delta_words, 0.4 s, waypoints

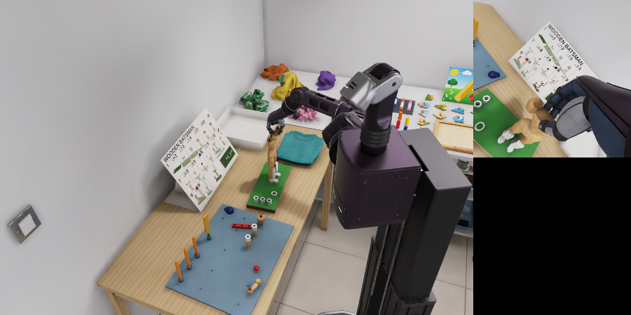R 84 1024 1392, 0 100 -1, -98 0 20, 11, tips 13 26 104, 20 51 104, 5 47 105, -9 35 47, -18 35 43. Base. Camera 1335, -5 63 77, 100 8 0

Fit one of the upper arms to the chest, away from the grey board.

R right 2 up 14 away 85 cw 7 close 11t499518494i499492497m499490495r500501499l501499501 B500500500
